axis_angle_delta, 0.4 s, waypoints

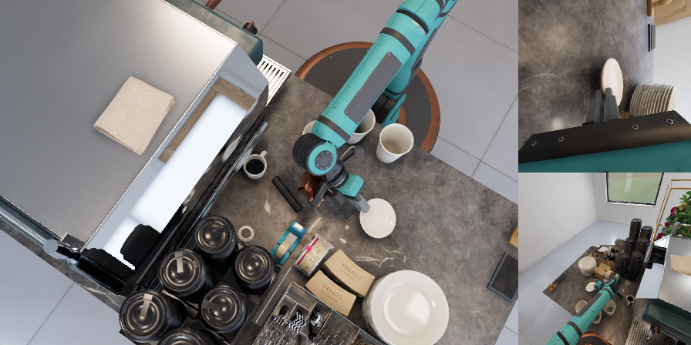R 473 -235 59, 52 52 -68, 48 48 73, 5. Camera 719 -562 1360, -29 6 -96, 20 98 0

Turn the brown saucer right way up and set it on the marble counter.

position: -0.1 0.0 -3.3; rotation: 0.78 -0.54 -0.32 0.9; gripper: 0.0
